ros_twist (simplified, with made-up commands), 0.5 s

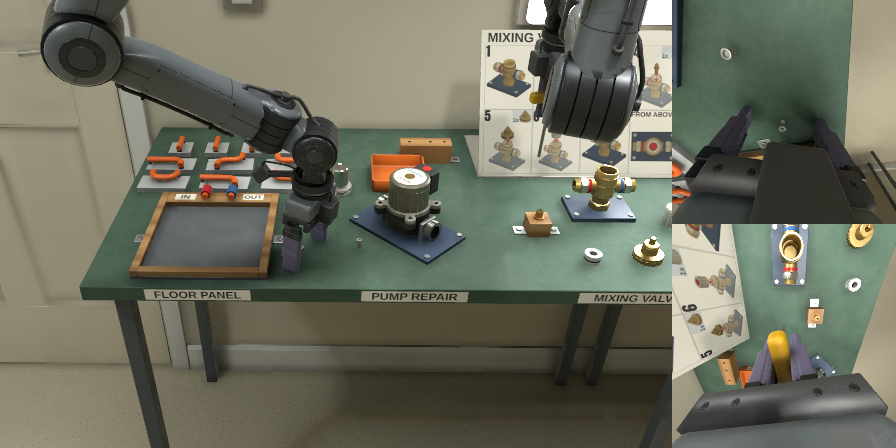R 321 -280 198, 0 0 -100, -99 -17 0, 21. L 156 150 19, 5 11 -99, -90 44 0, 89. Base. Camera -767 89 701, 83 1 -56, 1 -100 0

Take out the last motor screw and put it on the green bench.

right_twist: {linear: {x: 0.000, y: 0.000, z: 0.000}, angular: {x: 0.00, y: 0.00, z: 0.00}}
right_gripper: {position: 0.015}
left_twist: {linear: {x: 0.000, y: 0.000, z: 0.026}, angular: {x: 0.00, y: 0.00, z: 0.00}}
left_gripper: {position: 0.094}
cmd_vel: {linear: {x: 0.000, y: 0.000}, angular: {z: 0.000}}
